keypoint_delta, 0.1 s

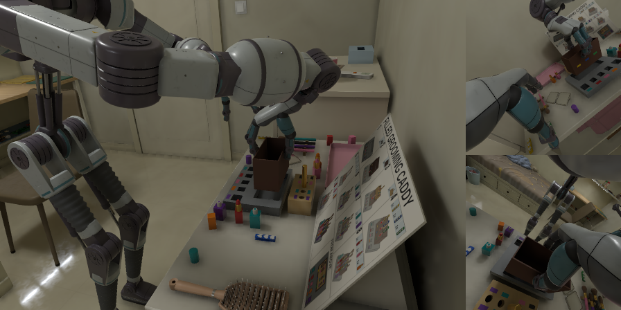R 81 390 806, 0 100 0, -94 0 33, 64, tips 22 15 153, 30 99 154, 6 99 154. L 9 371 1094, 20 97 -10, -86 23 47, 119, tips 22 14 152, 30 -130 154, 6 -130 154. Base. Camera 528, -3 44 90, 100 7 0

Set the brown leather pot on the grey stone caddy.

R500513501486500506513500495t501529495i500481497m500487497 L500500500 B500500500
